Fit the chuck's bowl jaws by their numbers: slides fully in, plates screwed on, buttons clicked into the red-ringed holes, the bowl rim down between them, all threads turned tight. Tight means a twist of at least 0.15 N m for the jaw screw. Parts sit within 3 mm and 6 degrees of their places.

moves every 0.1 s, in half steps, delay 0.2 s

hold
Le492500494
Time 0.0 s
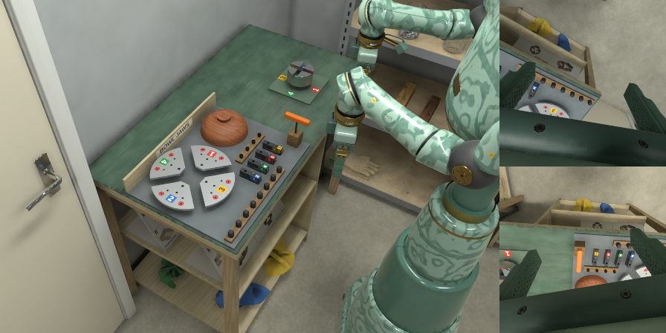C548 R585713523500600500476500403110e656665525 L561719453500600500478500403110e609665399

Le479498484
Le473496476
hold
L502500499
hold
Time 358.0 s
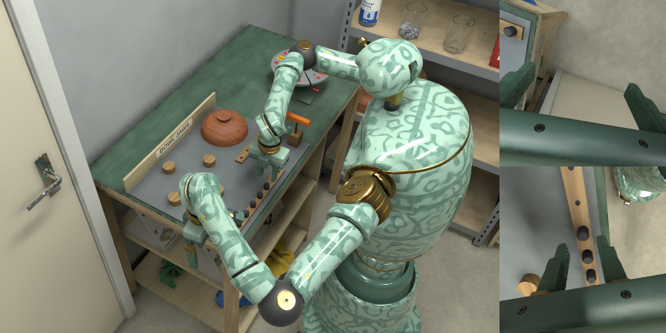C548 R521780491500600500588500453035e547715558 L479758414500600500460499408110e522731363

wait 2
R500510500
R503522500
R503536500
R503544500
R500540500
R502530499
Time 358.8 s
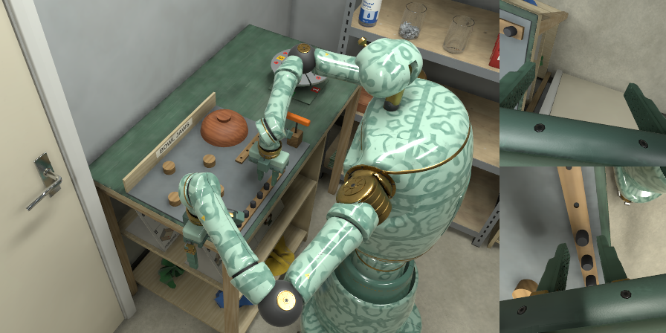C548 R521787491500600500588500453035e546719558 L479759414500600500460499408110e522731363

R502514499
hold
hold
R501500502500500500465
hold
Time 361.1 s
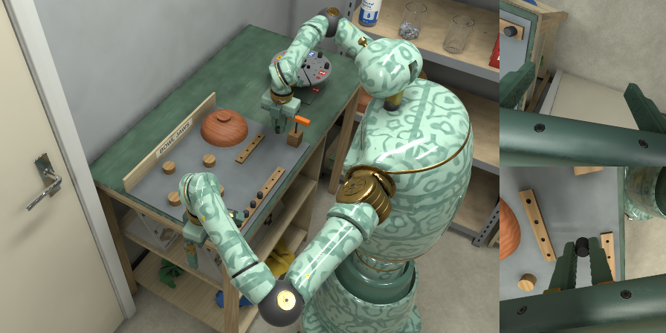C548 R530763530499600499589500454016e571704590 L479759414500600500460500408110e522731363

R527468605500500500500
R526476608
R528484609
R528490609
R529496611
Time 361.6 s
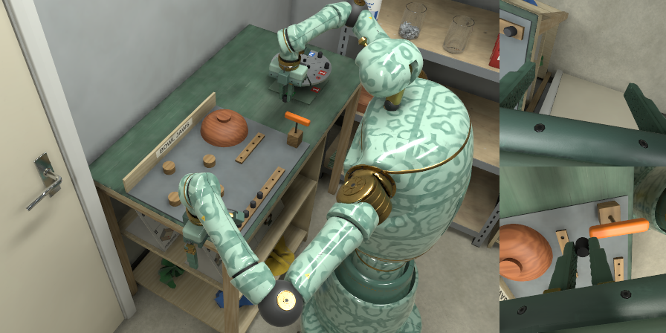C548 R537753560499600499589500454016e597705605 L479759414500600500460500408110e522731363

R527498612
R527500612
R529500611
R529502611
R529504611
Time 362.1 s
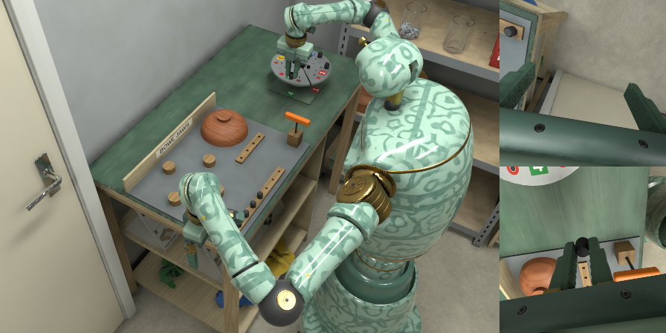C548 R543752585499600499589500454016e611709609 L479758414500600500460500408110e522731363

R526506611500500500500
R528512609
R528518609
R528522609
R528526606
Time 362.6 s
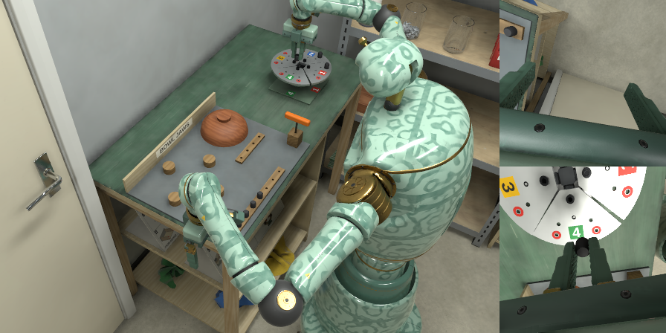C548 R551754616499600498589500454016e622714611 L479758414500600500460500408110e522731363

R527528605
R526528598
R521526586
R515520563
R509514539
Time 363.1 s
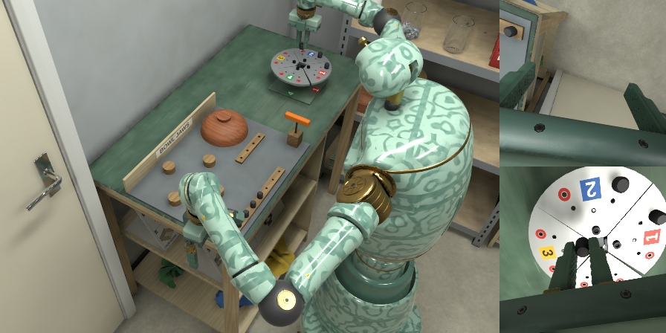C548 R557760641499600498589500454016e621717611 L479758414500600500460499408110e522731363

R505506519
hold
hold
hold
hold
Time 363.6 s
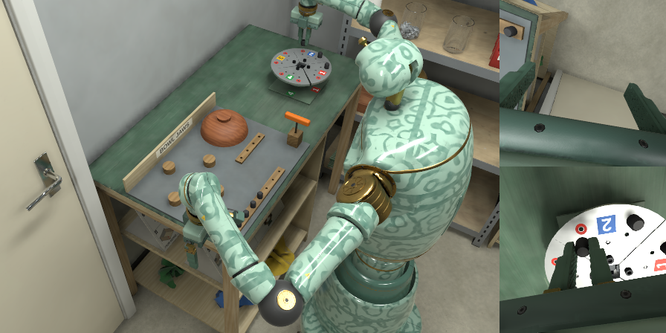C548 R559764650499600499589500454016e619718611 L479758414500600500460499408110e522731363

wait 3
R501510504
R504520507
R505528509
R504530507
R503524503
R500516500
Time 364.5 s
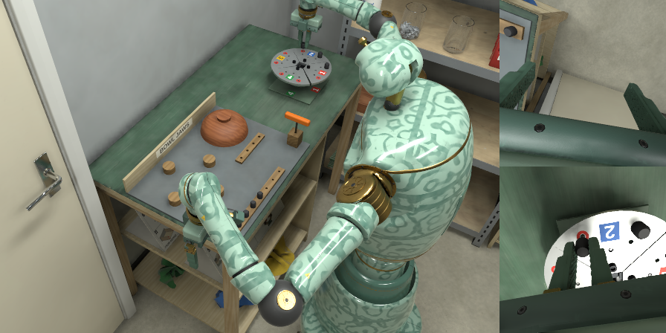C548 R559768652499600499589500453016e619720611 L479758414500600500460499408110e522731363

R502508499
hold
hold
R500504500
R500510500
R500516500
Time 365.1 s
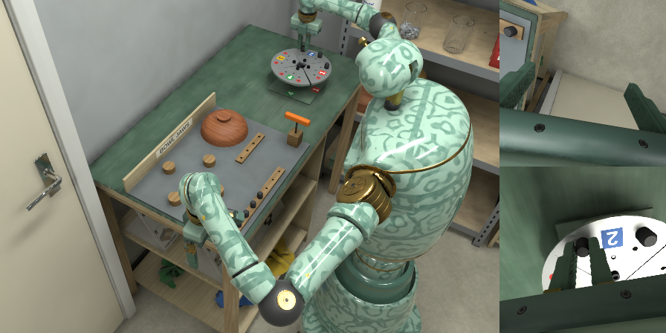C548 R559771652499600499589501454016e619721611 L479758414500600500460499408110e522731363

R502522499
R502528499
R500530500
R500530500
hold
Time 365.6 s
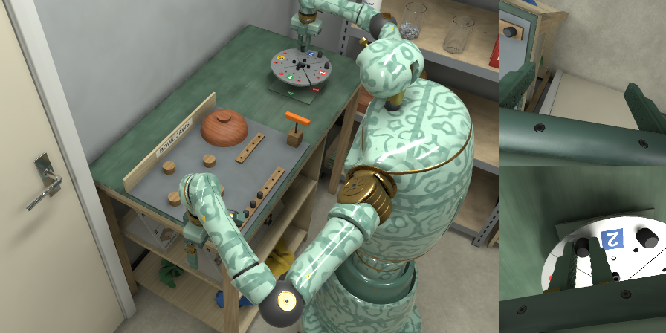C548 R559772652498600500589501454017e619721611 L479759413500600500460500408110e522731363

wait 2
R502514499
R500502497
R500500497
R500498497
R500496497
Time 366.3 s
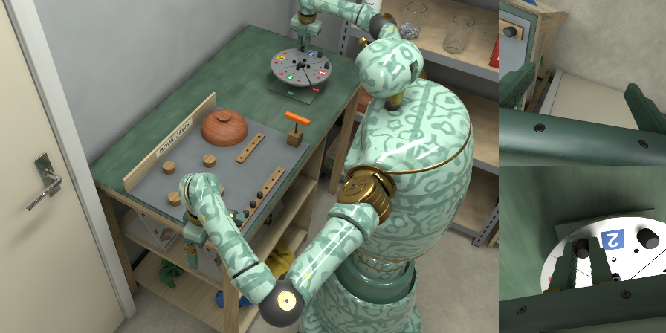C548 R559773652499600499589501454017e619722611 L479759414500600500460499408110e522731363

R500494497
hold
hold
hold
R500498500
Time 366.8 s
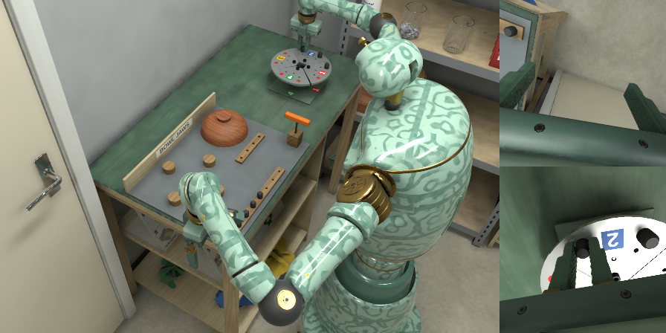C548 R559772652499600500589501454017e620721611 L479758414500600499460499408110e522731363

R500498500498500501515
R500498500
hold
hold
R502498499
R502488499
